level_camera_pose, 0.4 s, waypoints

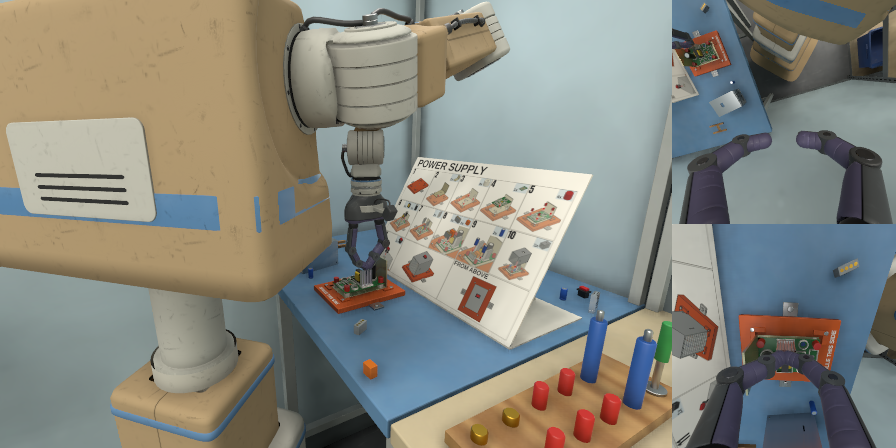R 56 277 680, 1 100 1, -89 1 -45, 0, tips 0 -5 142, 0 4 144. L -281 -28 777, 0 100 0, -98 0 -21, 25, tips 0 21 130, 0 -20 130. Base. Camera 350, -1 27 96, 100 3 0
R514569420501600501411501455000t500500500i500500500 L430493444500600500402500479025t500500500i500500500 B500500500

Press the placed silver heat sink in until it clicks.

R513568420500600500411500455000t500514492i500476485 Lt500501500 B500500501
